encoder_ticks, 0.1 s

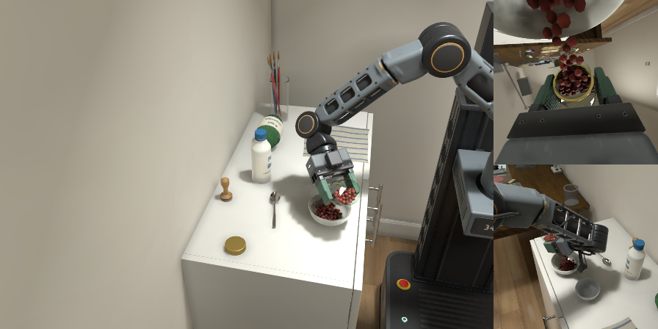R joints 83 43 90 52 86 -138, 259 -418 112, 73 46 -50, -53 85 1, 58. Torso joints 444. Camera 1096 -401 790, -78 -23 -58, -25 97 -4
2992,2539,3076,2635,3022,474,58,444

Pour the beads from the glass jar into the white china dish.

3008,2550,3068,2674,3061,473,47,444
